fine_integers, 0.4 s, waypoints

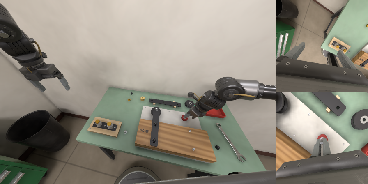R 437 -355 916, 20 15 -97, 60 -80 0, 8. L 504 383 1145, 0 0 -100, 0 -100 0, 110. Base. Camera 132 -6 1454, 71 -5 -70, -7 -100 0
43662,-35473,91569,-28812,-9601,-3734,796,50422,38276,114510,31410,2,21,11000,0,0,0

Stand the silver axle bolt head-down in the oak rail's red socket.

43676,-35481,91454,-28812,-9592,-3722,2296,50441,38252,114501,31411,3,17,11000,-4,0,-1
